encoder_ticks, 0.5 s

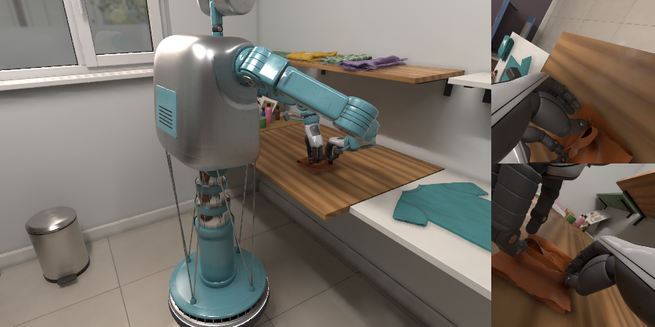R joints 53 59 -79 88 140 -37 -90, 445 -213 811, 6 36 -93, 29 89 36, 0, tips 17 42 122, 21 55 124, 5 52 123. L joints 70 -18 -91 68 66 -64 -25, 345 -208 841, 20 21 -96, 29 92 26, 20, tips 15 -29 125, 21 -64 125, 4 -64 125. Torso joints 311. Base. Camera -500 -982 1328, 51 75 -41, 82 -57 -2
2656,2722,1149,3049,3638,1624,1019,0,17,42,122,21,55,124,5,52,123,2846,1839,1007,2816,2801,1318,1768,20,15,-29,125,21,-64,125,4,-64,125,311,0,0,2048

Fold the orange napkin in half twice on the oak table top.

2655,2720,1149,3047,3638,1623,1017,0,20,73,105,20,33,114,5,44,119,2851,1879,1001,2911,2762,1359,1846,20,15,-29,124,21,-65,125,5,-64,125,312,0,0,2048
